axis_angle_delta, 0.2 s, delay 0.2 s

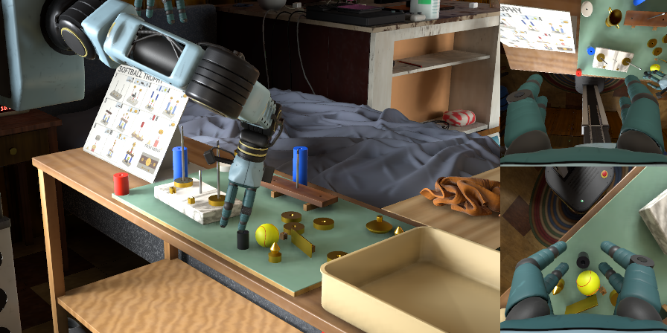R 329 -307 79, -17 18 -97, 73 69 0, 46, tips 19 -31 131, 19 32 131, -19 32 131, -19 -32 131. L 468 97 442, 0 0 -100, 0 -100 0, 112, tips 19 66 131, 19 -66 131, -19 -66 131, -19 66 131. Base. Camera -628 -1339 654, 66 68 -31, 72 -70 0

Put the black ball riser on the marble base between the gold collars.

right position: -0.1 0.0 -3.0; gripper: 3.8; thumb: 0.0 0.3 0.0; index: 0.0 -0.4 0.0; middle: 0.0 -0.4 0.0; ring: 0.0 0.5 0.0
left position: 0.0 0.0 0.0
base: 0.0 0.0 0.0
